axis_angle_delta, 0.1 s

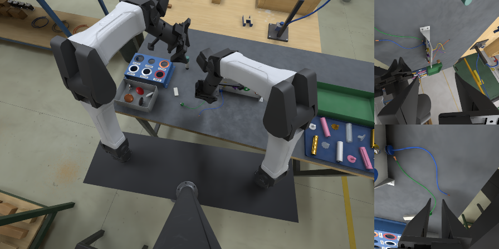R 378 -47 95, -2 20 -98, -99 -11 -1, 23. L 501 94 238, 20 -77 -60, 96 4 27, 75. Camera 9 9 680, 36 6 -93, 16 -99 0

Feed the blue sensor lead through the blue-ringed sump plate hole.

right position: -0.1 0.1 -2.9; rotation: -0.18 0.00 0.98 5.0; gripper: 2.3
left position: 0.0 0.0 0.0; rotation: 0.63 -0.21 -0.75 0.1
